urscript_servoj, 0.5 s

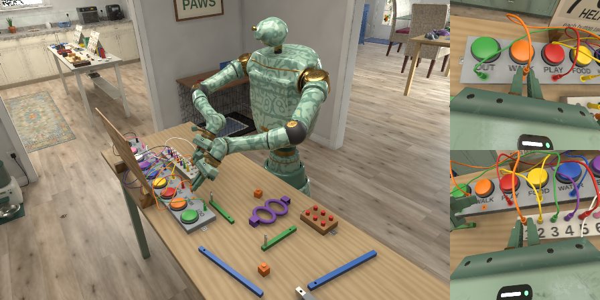R joints 80 14 -96 91 51 -85 110, 588 -4 97, 70 7 -71, 10 -100 0, 10. L joints 78 30 -91 79 52 -56 75, 677 145 82, 68 -12 -72, -18 -98 0, 11. Torso joints 321. Base. Camera 1111 1065 836, -47 -72 -50, -82 58 -6
servoj([1.3938, 0.2489, -1.6742, 1.5948, 0.8982, -1.4921, 1.9254]) # right
rq_move(231) # right
servoj([1.3660, 0.5152, -1.5802, 1.3790, 0.9008, -0.9738, 1.3038]) # left
rq_move(230) # left
set_torso([0.321])
set_base([0.000, 0.000, 0.0000])

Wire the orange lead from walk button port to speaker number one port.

servoj([1.3742, 0.2459, -1.6815, 1.5877, 0.8738, -1.4828, 1.9298]) # right
rq_move(255) # right
servoj([1.3482, 0.5086, -1.5806, 1.3645, 0.8783, -0.9571, 1.3049]) # left
rq_move(255) # left
set_base([0.000, 0.000, 0.0002])
